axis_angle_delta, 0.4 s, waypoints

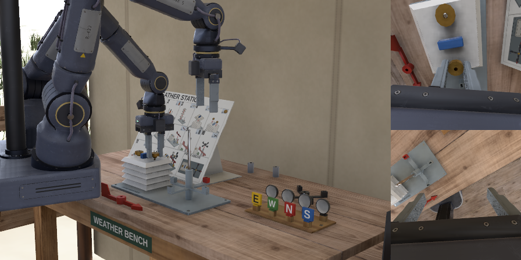R 401 -301 315, 0 0 -100, -21 -98 0, 110. L 391 15 119, 0 0 -100, 100 0 0, 26. Base. Camera -310 -1598 533, 45 87 -19, 89 -46 0

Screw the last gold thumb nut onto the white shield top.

right position: 0.0 0.0 0.0; rotation: -0.99 0.15 0.05 0.1
left position: 0.0 0.1 -0.6; rotation: 0.00 -0.01 -1.00 36.3; gripper: 0.0
base: 0.0 0.0 0.0
